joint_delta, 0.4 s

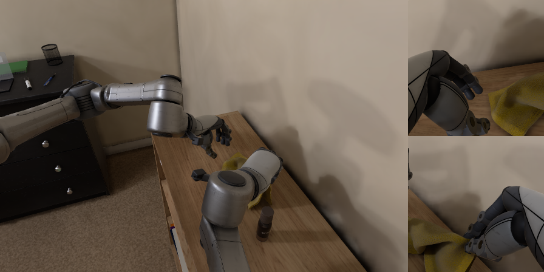R joints 88 35 -92 97 17 -43 98, 737 114 118, 36 31 -88, 79 41 47, 0, tips 17 42 135, 26 56 136, 8 57 136, -11 51 132. L joints 53 59 -34 109 -148 90 -102, 693 281 83, 30 -4 -95, -82 -51 -24, 39, tips 14 -23 134, 25 -78 135, 7 -78 135, -11 -79 131. Torso joints 674. Camera 453 -273 627, 25 73 -64, 94 -33 -1

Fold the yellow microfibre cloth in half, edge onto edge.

R499521504475510598469500t505539480i494478490m498487493 L579432402476441624623499t500500500i500500500r500500500
